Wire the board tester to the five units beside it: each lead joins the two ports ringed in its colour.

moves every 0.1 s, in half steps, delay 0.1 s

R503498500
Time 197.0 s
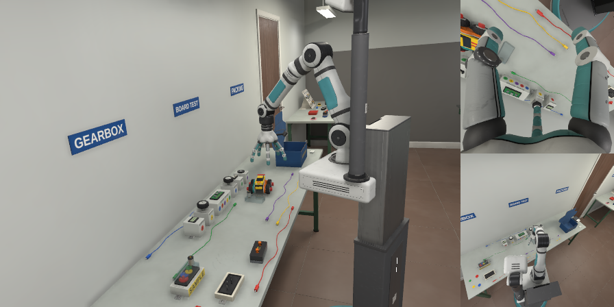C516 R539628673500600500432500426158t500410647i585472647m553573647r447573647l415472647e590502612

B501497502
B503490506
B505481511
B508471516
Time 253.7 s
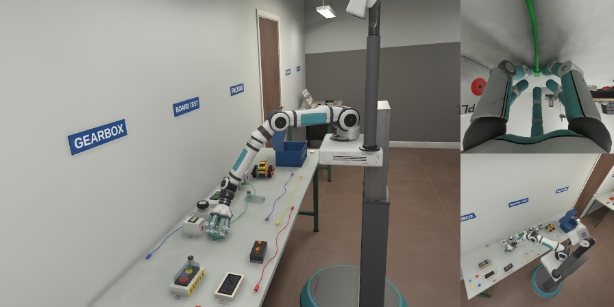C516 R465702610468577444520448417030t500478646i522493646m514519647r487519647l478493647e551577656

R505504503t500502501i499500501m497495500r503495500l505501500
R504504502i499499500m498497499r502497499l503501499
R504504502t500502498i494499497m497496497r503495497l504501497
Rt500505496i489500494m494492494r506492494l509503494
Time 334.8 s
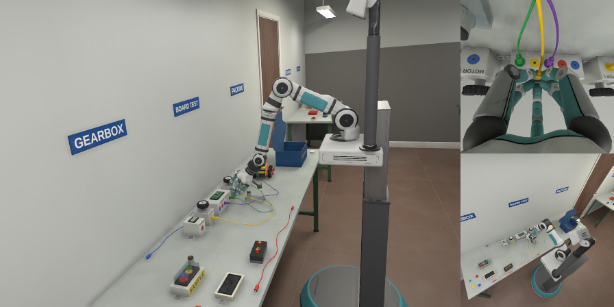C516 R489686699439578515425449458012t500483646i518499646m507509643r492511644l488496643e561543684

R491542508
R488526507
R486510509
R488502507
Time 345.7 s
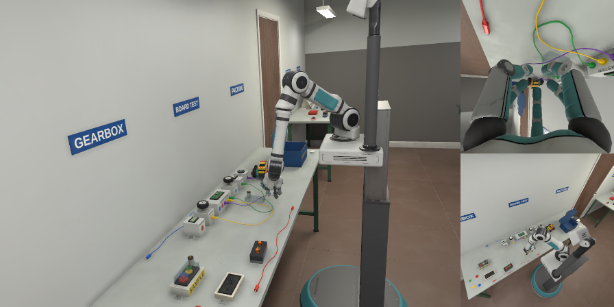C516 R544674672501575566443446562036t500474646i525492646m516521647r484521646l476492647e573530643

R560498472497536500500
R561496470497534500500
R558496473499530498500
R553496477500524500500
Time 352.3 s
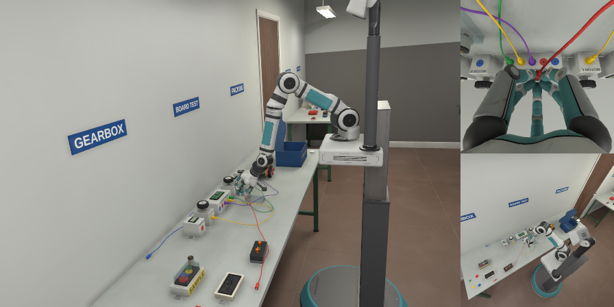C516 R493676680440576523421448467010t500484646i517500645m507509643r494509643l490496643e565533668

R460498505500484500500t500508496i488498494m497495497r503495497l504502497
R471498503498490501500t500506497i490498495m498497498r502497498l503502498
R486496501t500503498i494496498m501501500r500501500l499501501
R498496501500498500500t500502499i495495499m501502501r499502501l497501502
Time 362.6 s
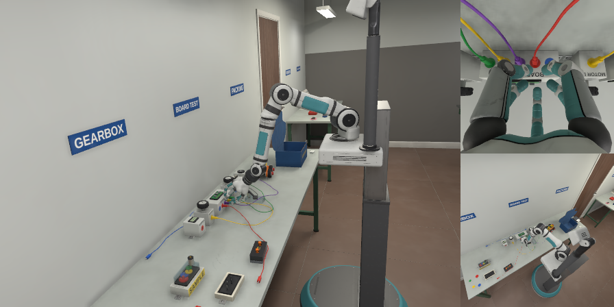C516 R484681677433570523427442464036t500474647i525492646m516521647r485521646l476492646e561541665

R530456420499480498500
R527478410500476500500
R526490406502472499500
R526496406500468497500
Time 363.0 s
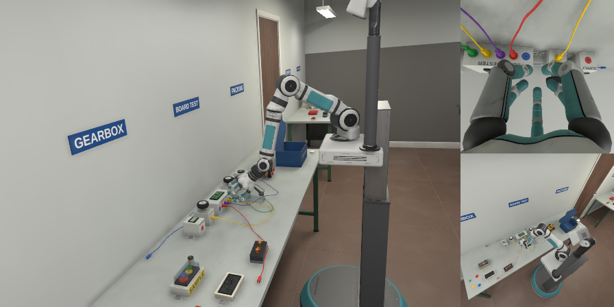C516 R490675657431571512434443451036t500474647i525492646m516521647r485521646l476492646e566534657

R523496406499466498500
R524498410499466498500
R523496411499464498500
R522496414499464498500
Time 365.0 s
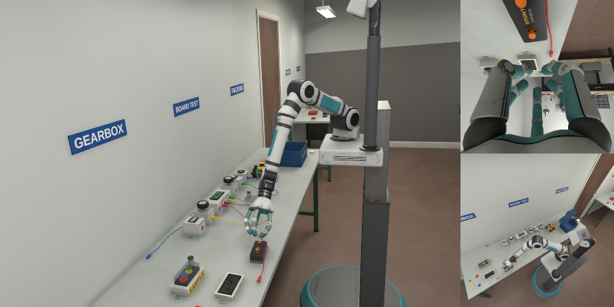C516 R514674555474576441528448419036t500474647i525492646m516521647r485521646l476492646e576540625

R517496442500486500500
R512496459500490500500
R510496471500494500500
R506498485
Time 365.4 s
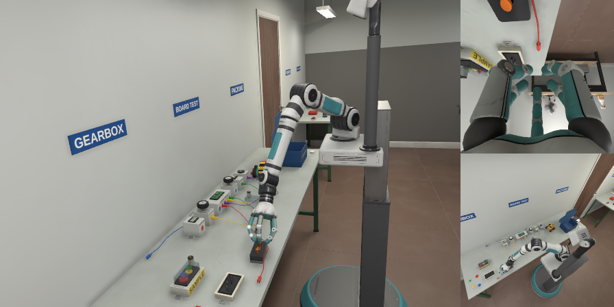C516 R516674544479577440534448422036t500474647i525492646m516521647r485521646l476492646e577543621

R503498497
hold
hold
R499508493498498501500
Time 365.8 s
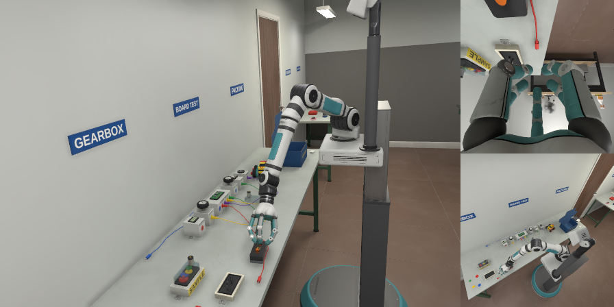C516 R516674544479577439534448422036t500474647i525492646m516521647r485521646l476492646e577543621

R496520483
R490536469
R487552459500498500500
R485566450
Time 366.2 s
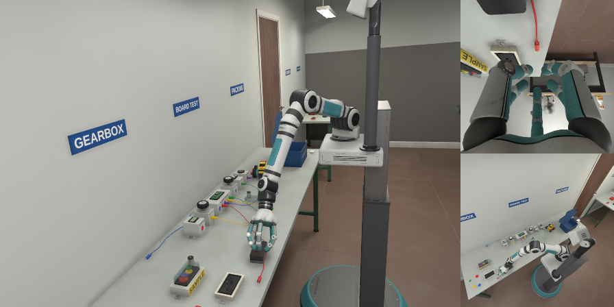C516 R514682537480577439536448423036t500474647i525492646m516521647r485521646l476492646e575554617

R484568449500498500500
R487562462498498501500
R492550475
R498536488
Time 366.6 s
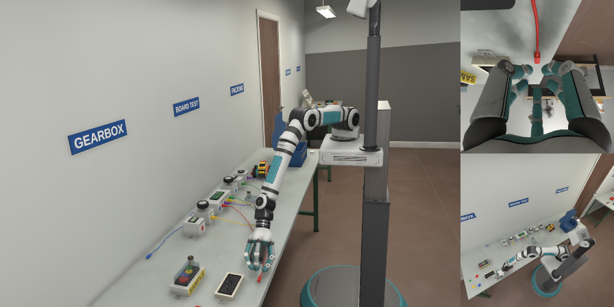C516 R511696528481576438537448423036t500474647i525492646m516521647r485521646l476492646e573571612

R502524496
R502516499
R501510502
R503504503
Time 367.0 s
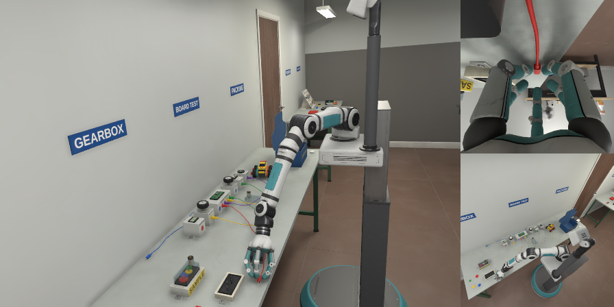C516 R510701527480576438537447423036t500474647i525492646m516521647r485521646l476492646e573576612

hold
hold
R504500502t500503500i497501500m497496499r502497500l503501500
R504504505t500507500i494502500m495493499r504495500l506502500
R504504505t500509500i491503500m496495499r506492500l509503500
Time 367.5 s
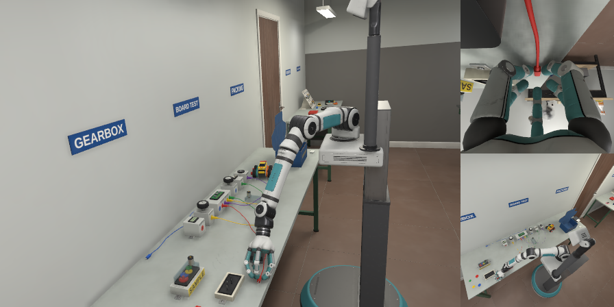C516 R510702527480576438537447423029t500478646i522493646m513518647r487519647l478493647e573577612

R504504505t500502500i496501500m497496500r503496500l505501500
R504504505t500497500i502498500m497496500r503496500l505501500
R504504505t500498500i499498499m499498500r501499499l501500499
Rt500504499i493500497m498497497r503495497l505502497
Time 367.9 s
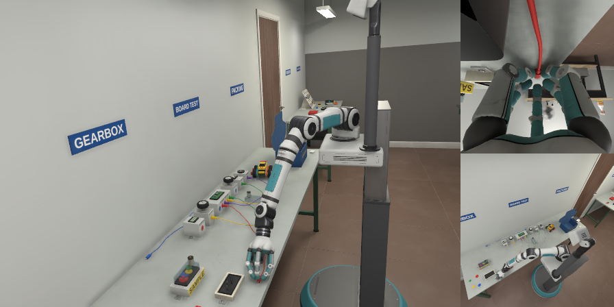C516 R510702528480576438537447423019t500481645i520496646m510514647r490514647l484495647e573577612

Rt500508497i488501495m495494494r506492494l509503494
Rt500509496i485502493m494491493r507490493l512504493
Ri486499494m495494496r505493495
Ri487499494l505503497
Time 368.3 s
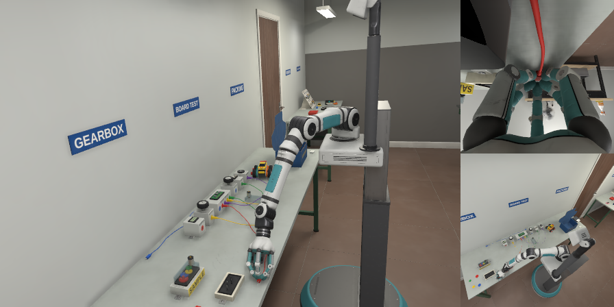C516 R510703528480576438537448423007t500485644i517500645m507508642r495508642l492496642e573578612

R504496502
R504490505m497497498
R505480506t500503499i491497497m499500500r501499500l501502500
R506468511t500501500i495496499m501503502r499502502l497501502
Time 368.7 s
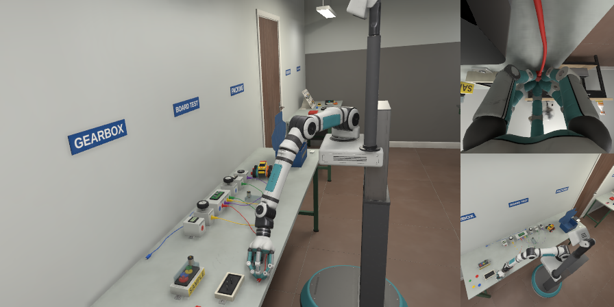C516 R511701529480576438537447423008t500485645i517500645m507508642r495508643l491496642e573576612

R507454515r499501501l498501501
R510436525500502500500
R512418534500506500500
R515412547500514500500i493497497l501501499
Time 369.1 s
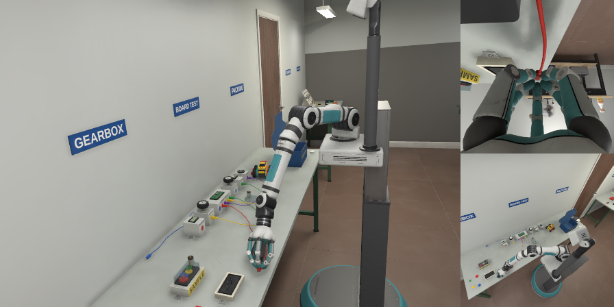C516 R512688534479576439535447423012t500484646i518500646m508511644r493510644l489496644e574560615

R517416556500522500500t500504498i492497497m499498499r501498499l502501499
R518424566502528499500t500505497i491498496m498497498r502496497l503502498
R519434573502530499500t500506497i490498496m497496498r503495497l504502498
R517444574500530500500t500507497i488498495m497496497r504495497l505502497
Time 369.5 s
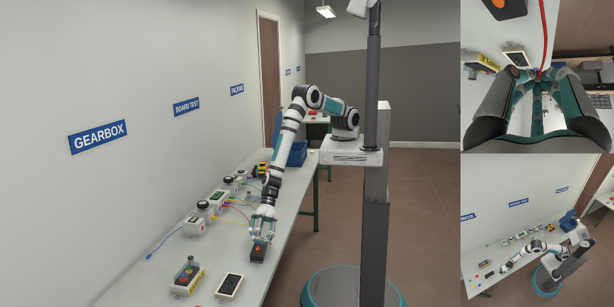C516 R515671548467576444519447417009t500484645i517500645m507509643r494509643l490496643e580539621

R516452573500530500500t500507496i487499494m496495496r504494496l506503496
R509458573502532499500
R500462575502534499500
R487472575501536502500
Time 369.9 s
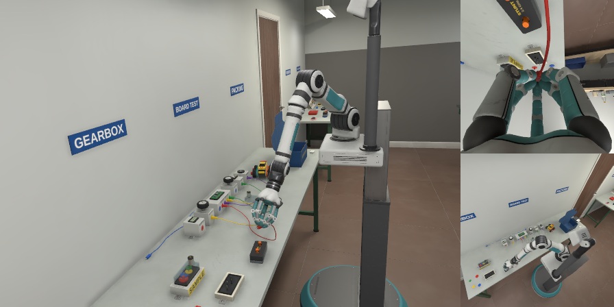C516 R516662564455576454498447415007t500485645i517501645m507508642r495507643l492496642e586527628

R473484574501536502500
R458498568500536500500
R449508560500536500500t500505497i489497495m498498498r502497497l503503498
R445514556500536500500t500506497i488498495m497497498r503496497l504503498
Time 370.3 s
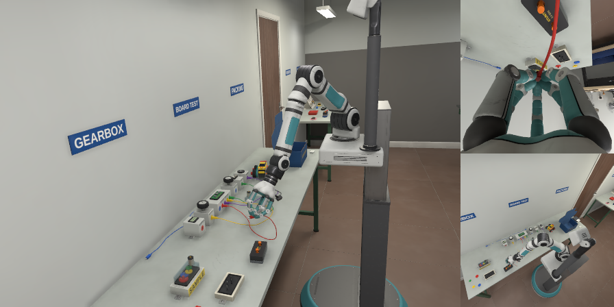C516 R507661579444576468475448418007t500485645i517501645m507508642r495508643l492496642e584525631

R442516553500536500500i488498494l504503497
R441518551501536502500
R441518554501536502500
R441520554500536500500
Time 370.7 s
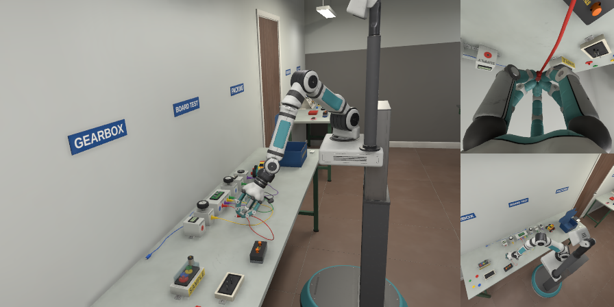C516 R493665591437576484455448428008t500485645i516501645m506508642r494508643l492496642e579531632

R438520557500536500500t500504497i491497496m499499499r502498498l501502499
R433520558500536500500
R430522560500536500500t500506497i490497495m498498498r503496497l503503498
R432522562501532502500t500505498i491497496m499498499r502497498l502502499
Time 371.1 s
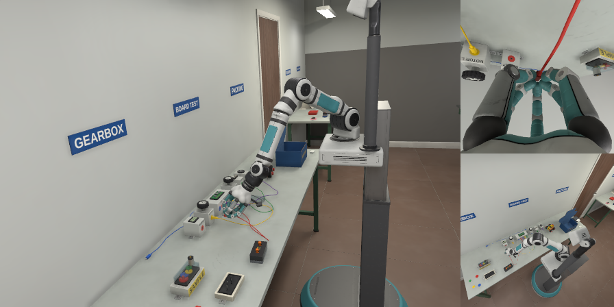C516 R478670604436577501436448443008t500484645i517501645m507509642r494508643l491496642e571540633

R432520562501530502500t500506498i489497496m498497499r503496498l503503498
R440518552498524501500t500507497i488498495m497496498r504495497l504503497
R452514542498518501500m497496497l505503497
R467508532501512502500t500506497i489497495m497497498r503496497l504503498
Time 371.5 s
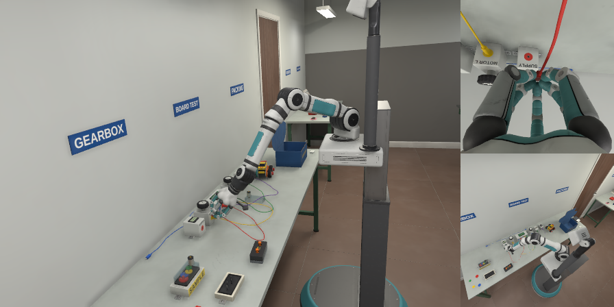C516 R464675616437577513427448456007t500485645i517501645m507508642r494508643l492496642e564550636

R479504522501506502500t500503498i493496497m500501500r501499499l500502500
R490502513t500501499i495495498m502503501r499501500l497501501
R497498505r499501501
hold
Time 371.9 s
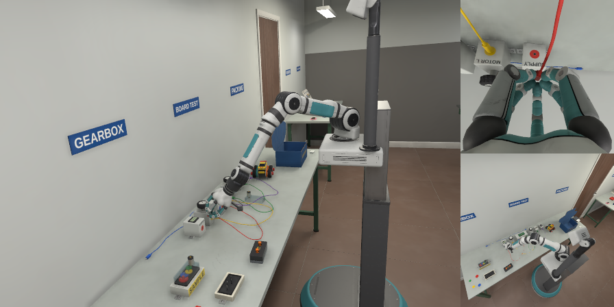C516 R460676619437576515426448457012t500483646i517499645m508511643r493509644l490496643e562552638

hold
R501508502
R501522502499500498500
R500538503
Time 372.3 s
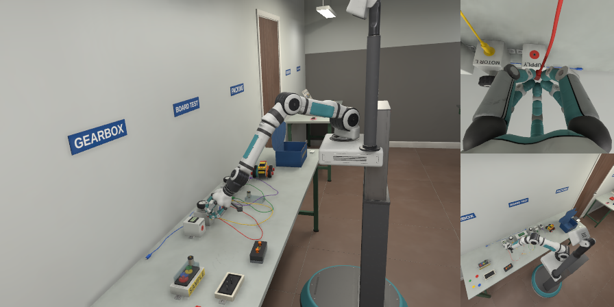C516 R460679619438577515426448458013t500483646i517499645m508511643r493510644l489496644e562555637

R497548505497498497500
R495556507499498496500
R492552506499498496500
R491540508
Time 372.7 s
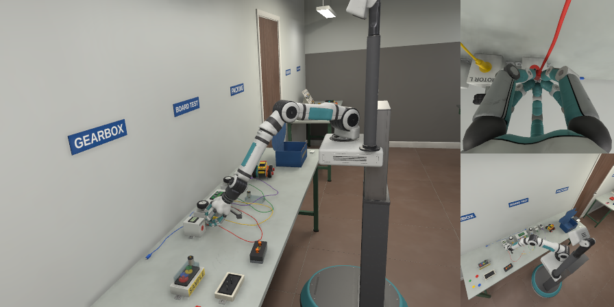C516 R458691620440579514425450457013t500483646i517499645m508511643r493510644l489496644e558565638

R486526509
R486512509
R488502507
R492498506
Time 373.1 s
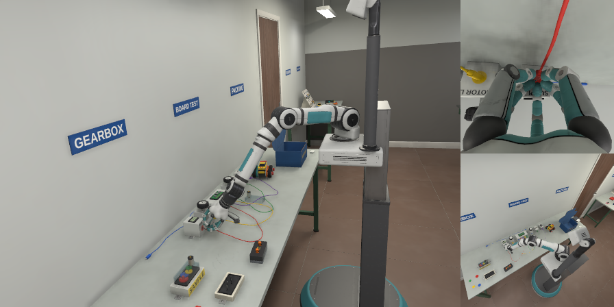C516 R455695622440579514424450457013t500483646i517499645m508511643r493510644l489496644e557570639

R495496504
hold
hold
hold
R500498503501500504500t500506497i491498496m497496498r503496497l504502498
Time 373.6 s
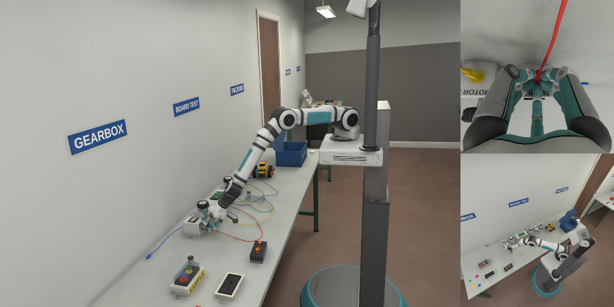C516 R454695622440579514425450457013t500483646i517499645m508511643r493510644l489496644e557571639

R498498504501500507500t500507496i489499495m496495497r504494496l506502497
R498500504505500512500t500508496i487499494m496494496r504494495l507503496
R498500504508500516500
R498500504507500518500t500509495i486499493m495494496r505493495l507504495
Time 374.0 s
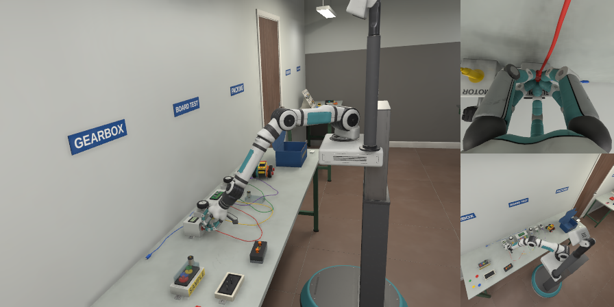C516 R453695623435574516428447456008t500484645i516500644m507509642r495508642l492496642e557573638

R497496505505500519500t500511494i483500491m494492494r506491494l509505494
R494496505507500518500t500513493i481501489m492491493r507490492l511506492
R495496504506500513500t500514492i479501488m491489491r509488490l512507491
R495496504503500510500t500516491i477502486m490488490r510487488l513507489
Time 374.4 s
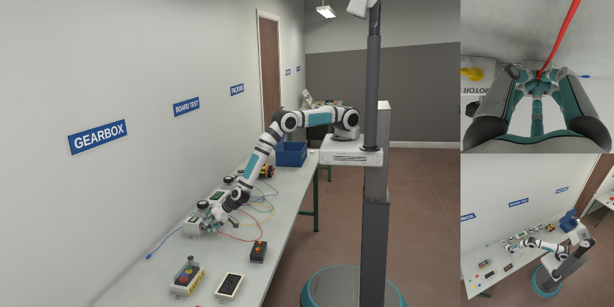C516 R453695623427566519435441453006t500485645i516501644m506507641r495506642l494495641e557575636

Rt500515491
Rt500515491r511487488
R497496503
hold
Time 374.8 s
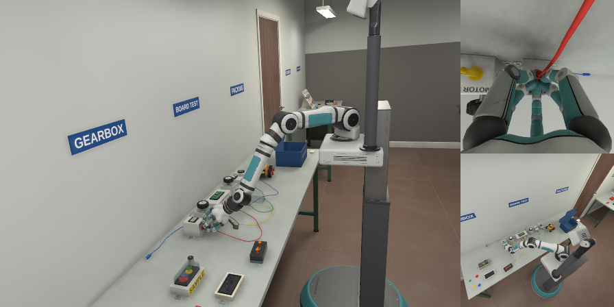C516 R453695623425563519437439452004t500486644i515502644m504506641r494506642l495496640e558575636

hold
R500496503t500508496i488500494m496494496r506493495l506504496
Rt500500501i499500500m500499500r501500500l501500500
Rt500499500i500499500m500501500r500500499l499500500
R501496502500502500500i500500499m500500499r500500499
R509500498496510495500t500500499i500500499m500500499r500500499l499500499
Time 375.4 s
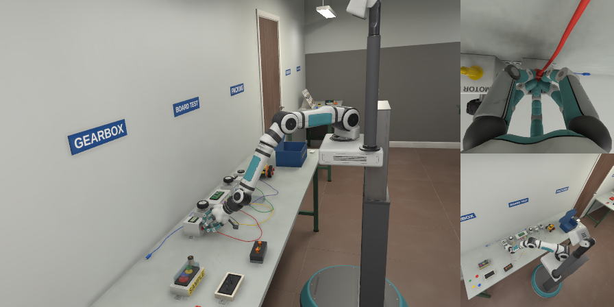C516 R452695623425563519437439452009t500483646i517502645m505508642r492508643l494495641e558575636

R515500493492516491500t500500499i500499499m501501500r500501499l498500500
R519502492493518488500t500495501i504495501m505507503r496507502l490498503
R518502493494518489500t500495500m506508503r496508502l489498503
R513502497495510494500t500495501i503495501l491499503
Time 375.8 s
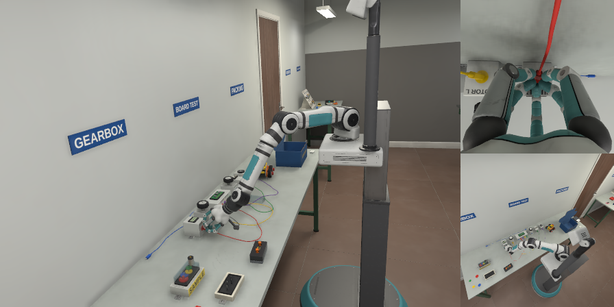C516 R455696622432569525427442463017t500480646i520499645m508511643r490512644l488494642e558575634

Ri502496501m504505502r498504501l493499502
Ri501497501m503504502r498503501l495500502
R501498502i501498501r499503501l496500502
Rr499502501
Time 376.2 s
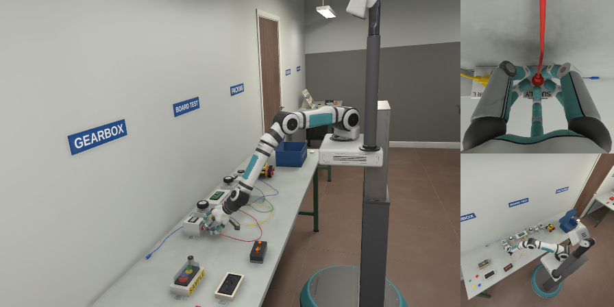C516 R456697621434571525425443466029t500477646i522494646m513518645r487517645l480493645e558575634

Rt500501500i499499500m500500501r500501501l499500501
Rt500505500i496500500m498497501r502497501l503501501
Rt500508500i492502500m496494500r504494500l507502500
R503496500t500510500i490503500m494492500r506492500l510503500
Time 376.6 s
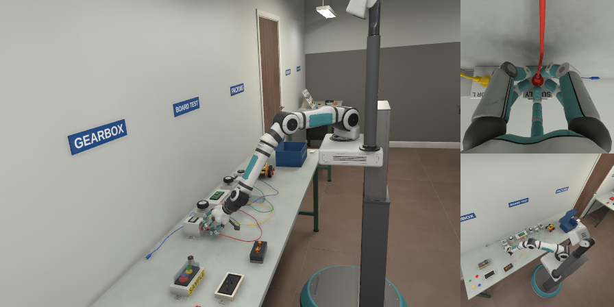C516 R456697621434571525425443466024t500481647i519494647m512516647r488516647l481494647e558575634

Rt500505500i495502500m497496500r503496500l506502500
Rt500499500i500500499m497496500r503496500l505502500
Rt500506497i491502495m496494496r504495496l507502496
Rt500511495i484504492m492489493r508489493l513504492
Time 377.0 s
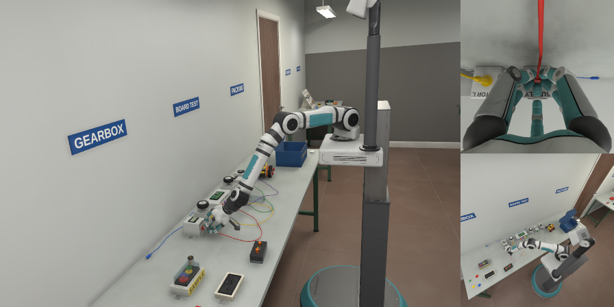C516 R456697621434571525425443466011t500485646i515496646m507510646r492510646l489496646e559575634

Rt500515493i480506489m490486489r510486489l516505489
Rt500513493
Ri481504489
hold
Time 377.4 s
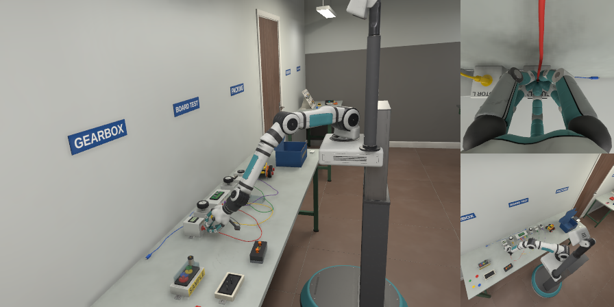C516 R456696621434571525426443466006t500488646i513498646m506508645r494508644l492497644e559575634

R500498503
R497496505
R492496506
R488494507
R488494510
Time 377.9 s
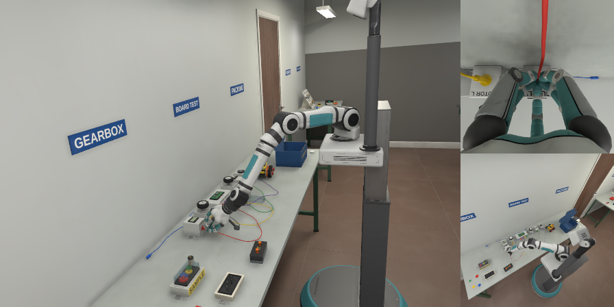C516 R455696621434571525425443466004t500488646i513500646m507507644r495506643l493495643e558575634

hold
R489496509
R491496508501502502500
Ri482503489m492490492r507491493
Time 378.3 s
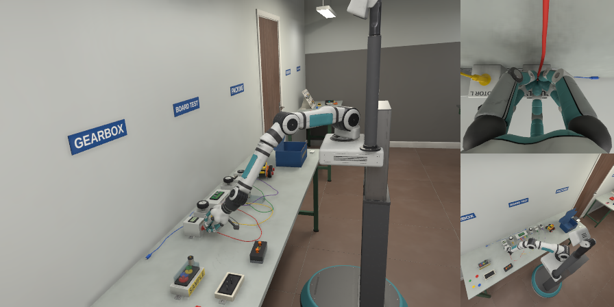C516 R455696621435571525425443466004t500488646i513499646m506507644r495506643l494495643e558576634

Rt500511494i483503490m492491493r506492494l509507494
Rt500512493i482503489m492490492r507491493l510507493
R496496508
R499498508
